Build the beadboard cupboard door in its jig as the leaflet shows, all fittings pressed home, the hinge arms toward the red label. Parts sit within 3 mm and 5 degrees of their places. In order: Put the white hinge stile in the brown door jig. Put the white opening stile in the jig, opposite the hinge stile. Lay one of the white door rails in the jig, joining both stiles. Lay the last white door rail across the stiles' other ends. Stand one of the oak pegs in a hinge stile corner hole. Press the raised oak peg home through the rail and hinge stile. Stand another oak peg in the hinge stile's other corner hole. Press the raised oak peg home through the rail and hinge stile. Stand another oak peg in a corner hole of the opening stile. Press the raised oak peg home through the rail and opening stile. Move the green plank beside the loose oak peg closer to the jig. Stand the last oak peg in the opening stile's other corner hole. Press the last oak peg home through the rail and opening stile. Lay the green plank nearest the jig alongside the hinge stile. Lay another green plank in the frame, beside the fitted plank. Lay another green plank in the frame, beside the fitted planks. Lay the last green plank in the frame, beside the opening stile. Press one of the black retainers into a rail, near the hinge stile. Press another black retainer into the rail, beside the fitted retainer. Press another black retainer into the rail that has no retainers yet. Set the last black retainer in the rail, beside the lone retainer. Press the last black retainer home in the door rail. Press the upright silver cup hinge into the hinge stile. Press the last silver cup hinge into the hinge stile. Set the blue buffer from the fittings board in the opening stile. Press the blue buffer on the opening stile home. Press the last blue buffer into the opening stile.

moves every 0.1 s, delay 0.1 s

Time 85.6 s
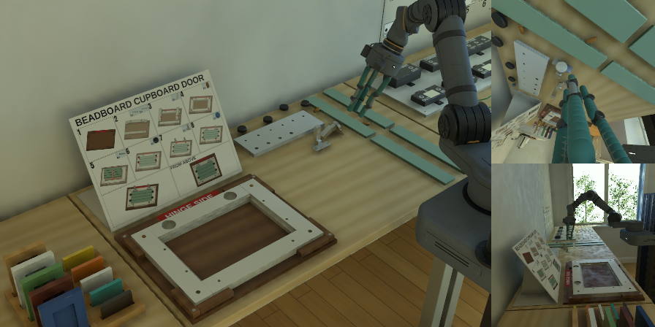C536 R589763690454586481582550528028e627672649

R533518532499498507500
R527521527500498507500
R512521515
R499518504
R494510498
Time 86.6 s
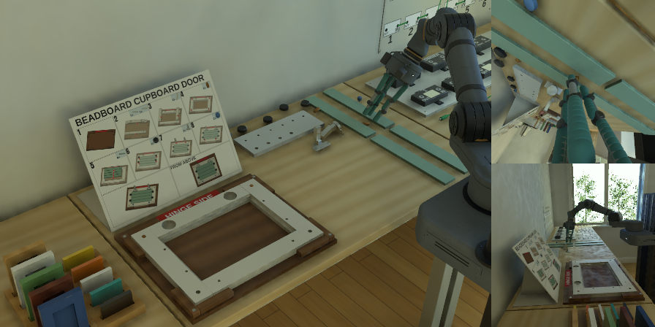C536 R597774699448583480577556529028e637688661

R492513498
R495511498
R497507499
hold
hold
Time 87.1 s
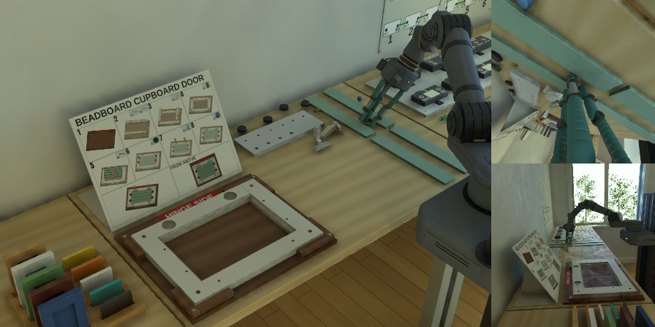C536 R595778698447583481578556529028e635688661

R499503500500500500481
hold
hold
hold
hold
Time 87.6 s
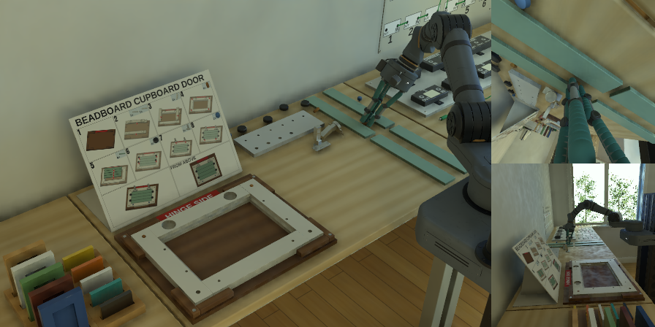C536 R594779698448583481578556528013e635688661

hold
hold
R500500500500500500506
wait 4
R500490499
R498480496501498500500
R492482483501493499500
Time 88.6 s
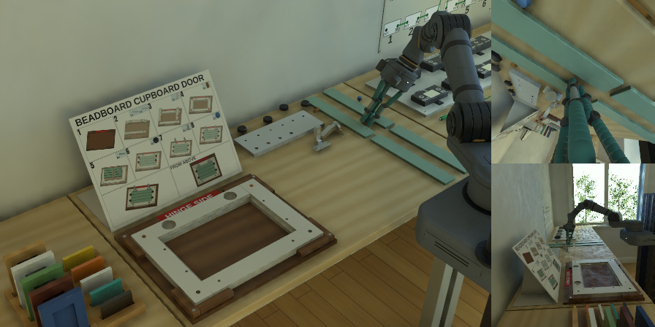C536 R594776698447583482578556529012e635685659

R484489468500488498500
R479493458500486498500
R477495453500485498500
R476496451500486498500
R476498450499487498500
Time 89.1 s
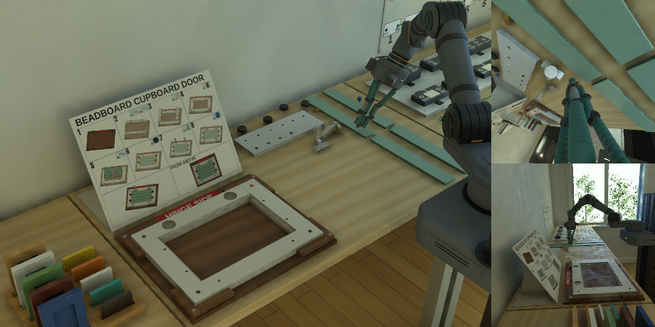C536 R584771678455585473571553547012e623673650

R476498450499487499500
R476498451499487499500
R476499451499487499500
R476499451499487500500
R476499451498487500500
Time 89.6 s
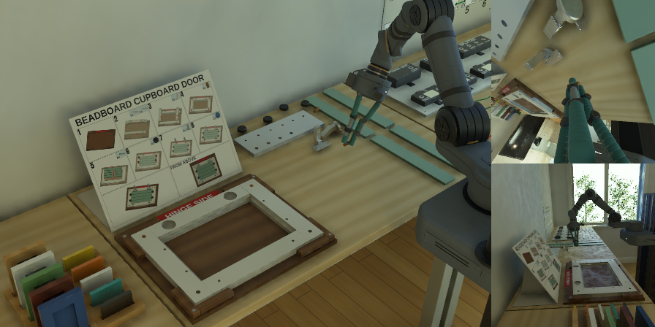C536 R569770648465585462557552564012e610665638

R477500451498487500500
R477501451498487501500
R477501451498486501500
R478503455498485501500
R481506462498486501500
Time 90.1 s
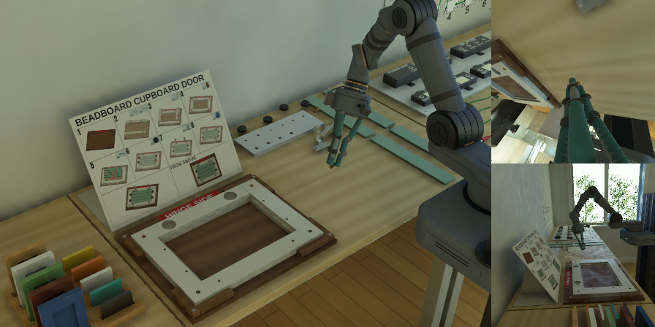C536 R558770624475584452541554574012e596663628

R489512477498492501500
R497515491499497501500
R500510499
hold
hold
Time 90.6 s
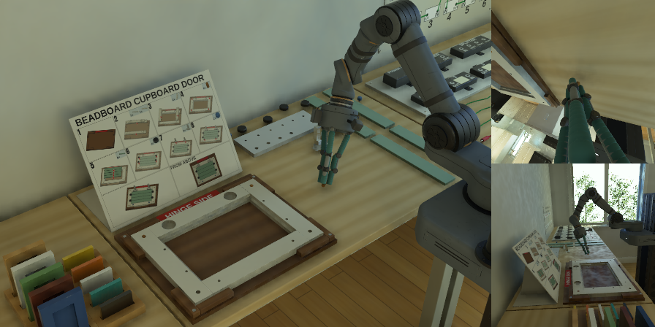C536 R554776616479583448532556577012e590667628

R500500500
hold
R500501500
R501504500
R501507501
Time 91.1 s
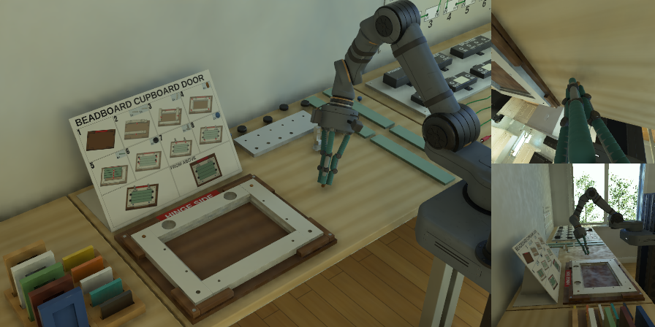C536 R554777616479583448532556577012e590667628

R501508502
R501507501
hold
R500501500
hold
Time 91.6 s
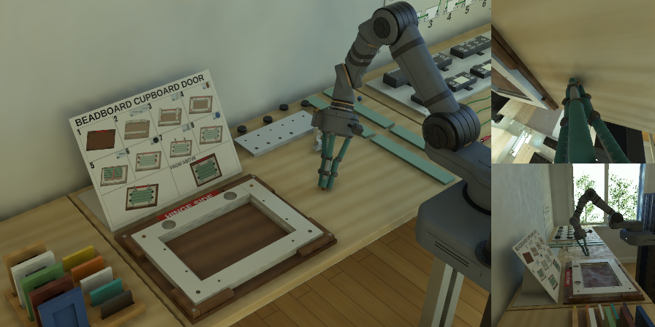C536 R554779616479583448532556577012e589669630

hold
R499501500500500500515
hold
hold
R500501500
hold
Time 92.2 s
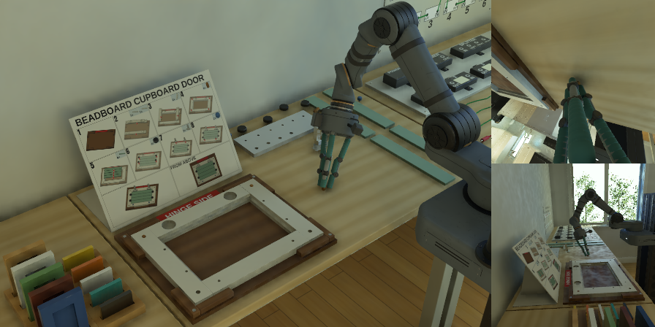C536 R554779616479583448532556577026e589669629

hold
R500498500
R500488500
R500480499502500499494
R500480498507500497500
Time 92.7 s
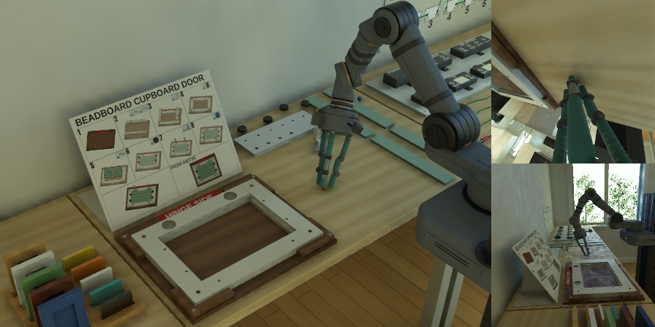C536 R554776617479583449532555577027e591665627

R499485496512501494500
R498491496515501493500
R498494496515501493500
R498496495516501493500
R498497495516501493500
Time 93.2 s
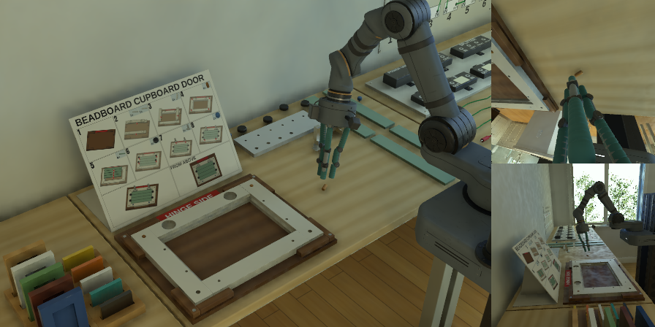C536 R554769615488595471539532587022e591655607

R497498495516501493500
R498501496516501493500
R498504497516502493500
R498508497514502494500
R499513499509501497500
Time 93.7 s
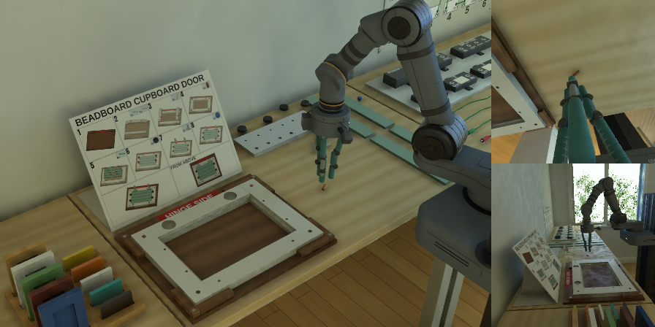C536 R552770612500600499543500590022e585653592

R500514500
R501509501
hold
hold
R501506500500498499500
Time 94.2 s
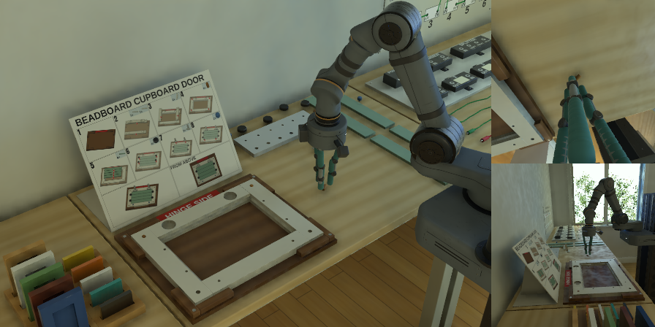C536 R552774612502600505543495590022e582654592

R501513500500497499500
R500515500
R500512500
R501507500
hold
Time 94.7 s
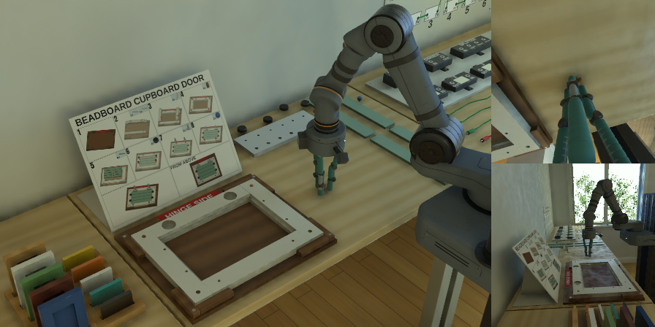C536 R553780612503600505541495591022e577657594

hold
R500501500
hold
R500501500500500500488
hold
hold
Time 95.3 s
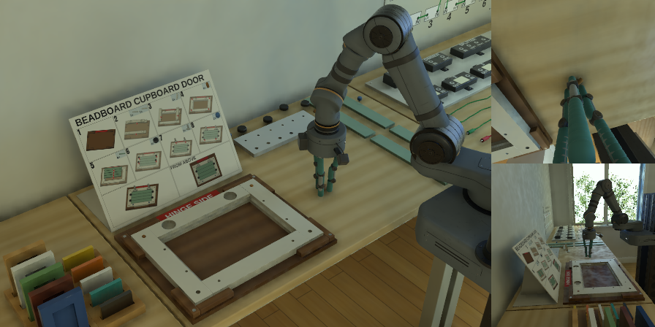C536 R553781612502600504541495591015e577657594

hold
hold
hold
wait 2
R500490499
R500480498498499500500
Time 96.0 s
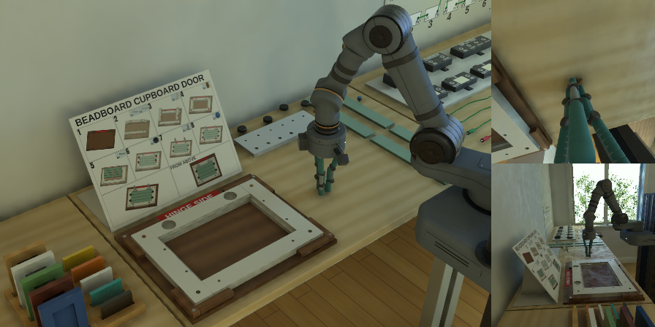C536 R553779612503600505541495591012e579656593

R500481492492498500500
R498488486486496500500
R495492482483495500500
R494493480481495501500
R494494478481496502500
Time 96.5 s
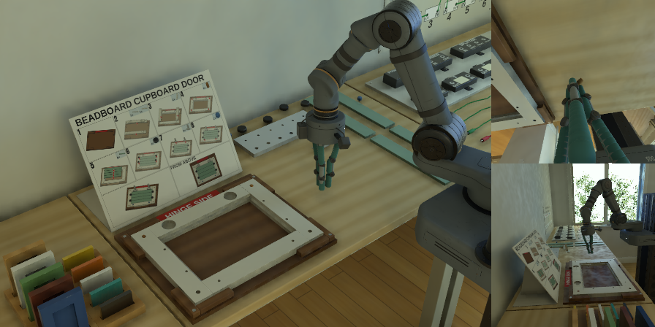C536 R551771604502598478534520592012e583655598

R494494477481496502500
R494494476481495502500
R494494475481496503500
R494493474481496503500
R494493474482496503500
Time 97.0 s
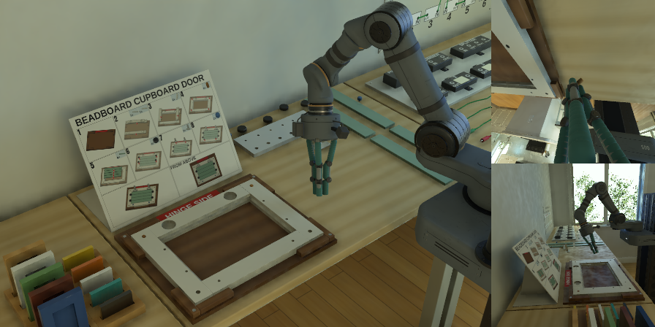C536 R547767590501585447525551582012e579660607

R493494474482497504500
R493495474481497504500
R494495475481497504500
R494495476482497504500
R494495476482498504500
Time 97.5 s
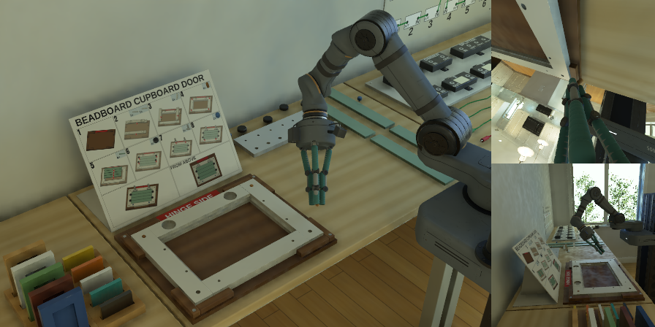C536 R543765578499565424516575564012e573670614

R494495477482498505500
R495496480482498505500
R495497481482499505500
R495498481483499505500
R495500483484499505500
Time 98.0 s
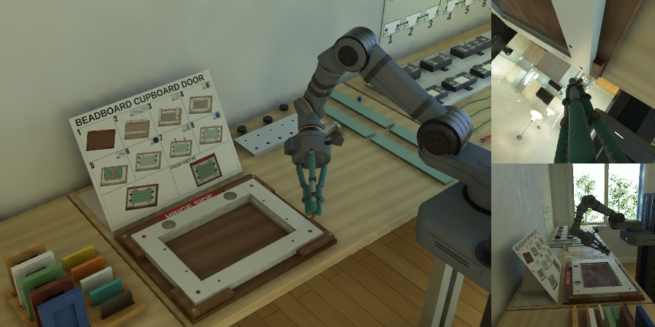C536 R540763567497536407506593536012e564684620

R497508489489499503500
R499515495495500501500
R500511498
R501504500
hold
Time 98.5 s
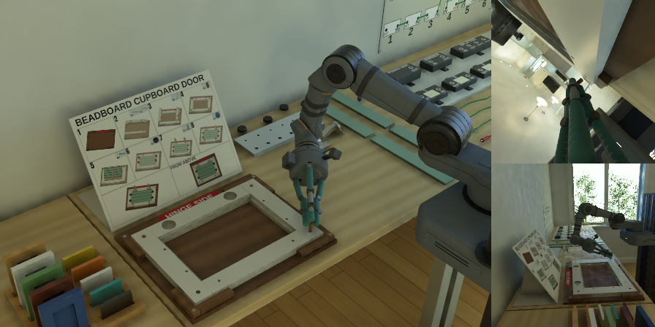C536 R539767563497526403503597526012e560694622

R500500501500500500500
hold
hold
hold
R500502500500501501500
R499504500500501502500
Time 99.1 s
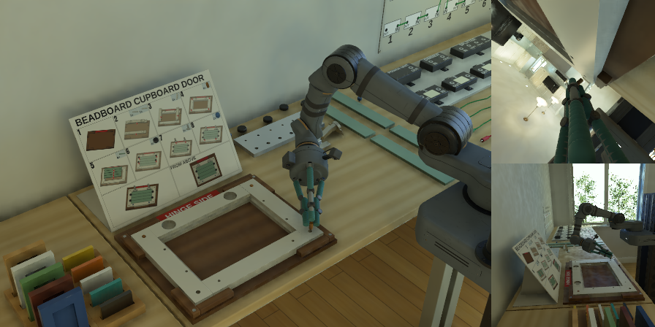C536 R539767564496526403502597526012e560694622

R499506500
R499506500
R500506500
R500505501
R500503501
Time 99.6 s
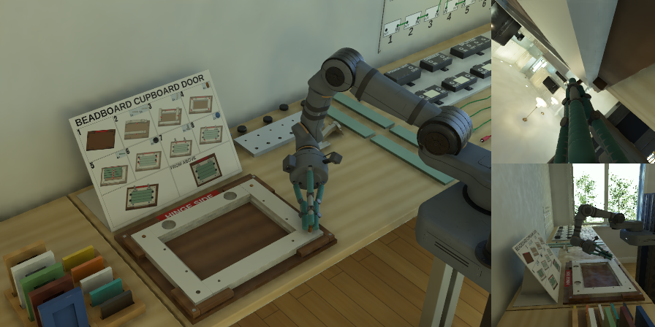C536 R539770564496526403501597526012e560697623

hold
hold
R500501500500500500509
hold
R500500500
hold
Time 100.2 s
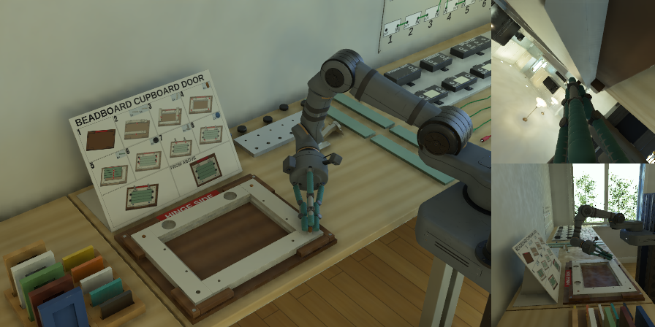C536 R539771564496526403501597525021e560697623

R500496500
R500489500
R500487499504500500479
R500492499511500500500
R500497498516500500500
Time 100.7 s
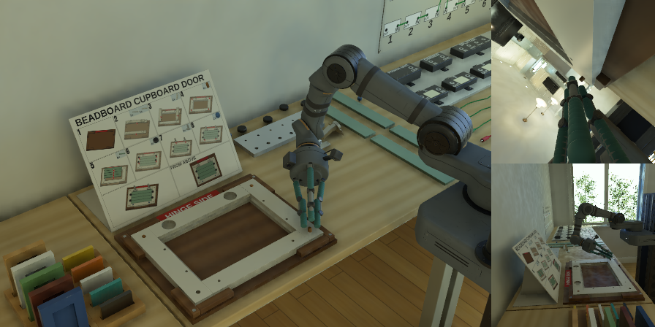C536 R539767564495530405501595530019e562688620

R500500498517500500500
R501501499518500500500
R500501500519500500500
R500501499519500499500
R500501499518500499500
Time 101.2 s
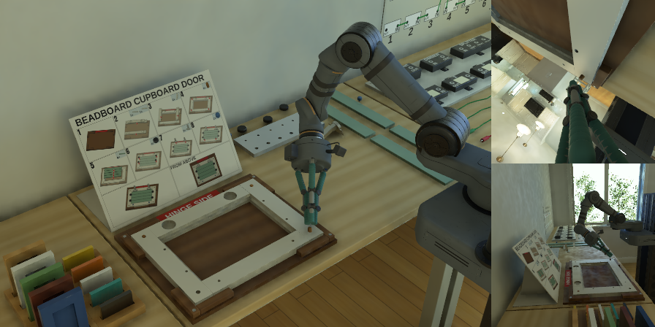C536 R539767563495560420502580560002e568669607

R499501499518500500500
R500501500519500500500
R500500499519500499500
R500500499519499499500
R500501500519499499500
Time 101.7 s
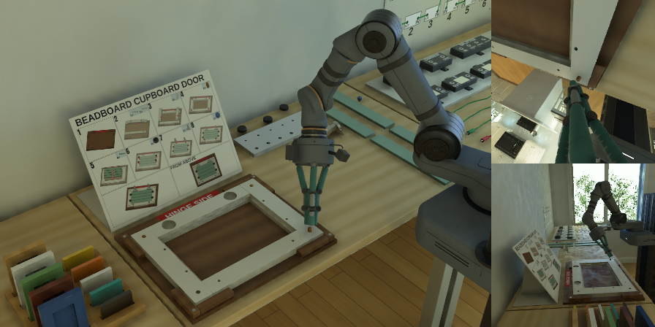C536 R539767563496584446504554584002e575657589

R501501500519500499500e510487464
R500500499519500499500
R500500499519500499500
R500500500519500499500
R501500501519501499500
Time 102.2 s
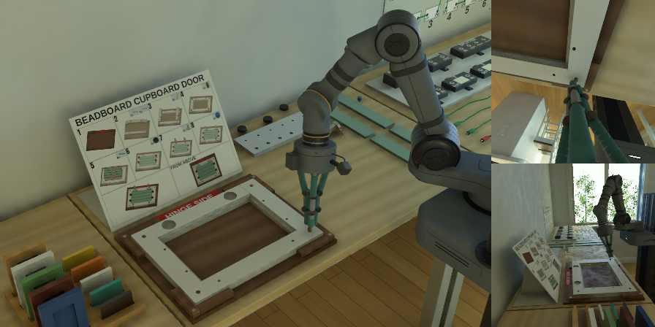C536 R540768563498598481504519598002e580651571

R500500500516501500500
R500500500512500500500
R500500501507500499500
hold
hold
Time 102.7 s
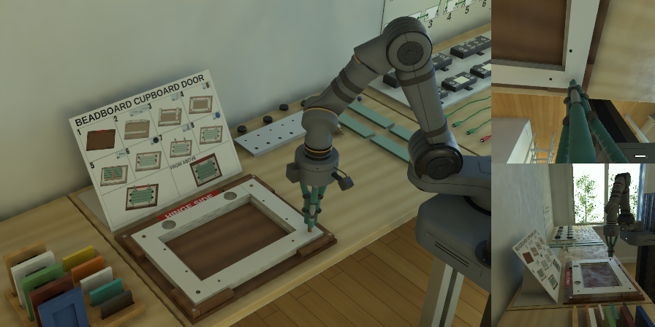C536 R539767563499600500505500600002e580651562

R501505500500499499500
R501510501
R500511501500500499500
R500510500
R501509500
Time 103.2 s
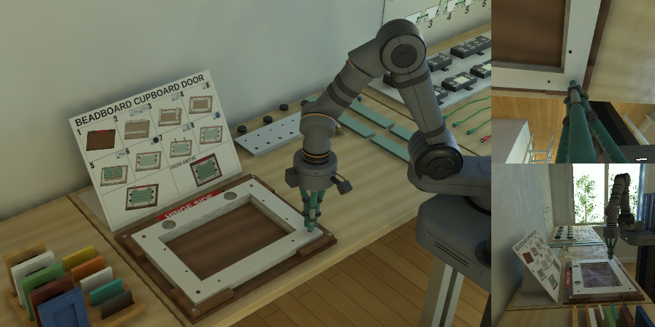C536 R540771563501600500504500600002e576652562

R501510500
R500513500
R500514500
hold
R499512501
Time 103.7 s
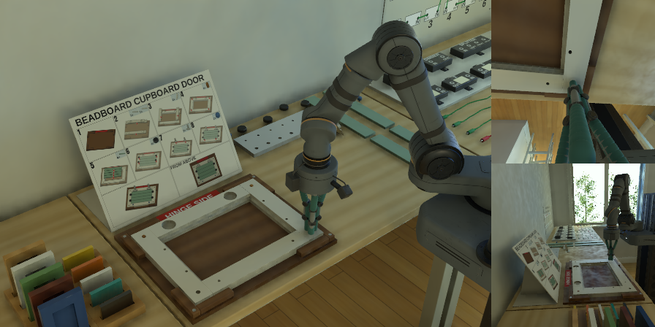C536 R540773563500600500504500600002e575653562

hold
hold
R499505501
R499497500
R499487501
